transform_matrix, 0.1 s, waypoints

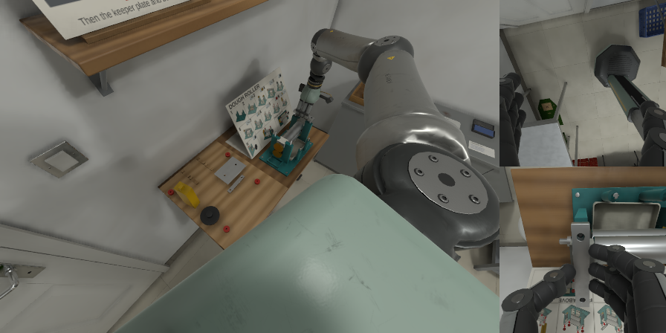R 518 -664 186, 1 -1 -100, -31 95 -1, 13, tips 0 -17 145, 23 15 146, 0 14 147, -23 13 147. L 294 468 578, 0 -2 -100, 0 -100 2, 126, tips 0 76 145, 23 -74 147, 0 -74 147, -23 -74 147. Base. Head -36 56. Camera 111 -43 766, 45 -32 -83, -59 -81 0
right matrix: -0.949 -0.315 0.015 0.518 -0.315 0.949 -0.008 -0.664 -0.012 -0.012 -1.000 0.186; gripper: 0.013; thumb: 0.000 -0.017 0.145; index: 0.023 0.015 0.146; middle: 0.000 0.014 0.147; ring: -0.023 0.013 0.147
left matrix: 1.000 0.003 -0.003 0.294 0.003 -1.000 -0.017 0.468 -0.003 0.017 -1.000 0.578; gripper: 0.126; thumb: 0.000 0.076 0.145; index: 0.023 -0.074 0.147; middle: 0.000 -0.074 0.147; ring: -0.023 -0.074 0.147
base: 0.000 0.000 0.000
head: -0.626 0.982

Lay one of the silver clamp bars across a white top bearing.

right matrix: -0.949 -0.314 0.015 0.518 -0.315 0.949 -0.008 -0.664 -0.011 -0.012 -1.000 0.180; gripper: 0.001; thumb: 0.000 -0.003 0.139; index: 0.023 0.011 0.144; middle: 0.000 0.003 0.143; ring: -0.023 0.005 0.143
left matrix: 1.000 0.004 0.006 0.294 0.004 -1.000 -0.024 0.469 0.006 0.024 -1.000 0.577
head: -0.623 0.981
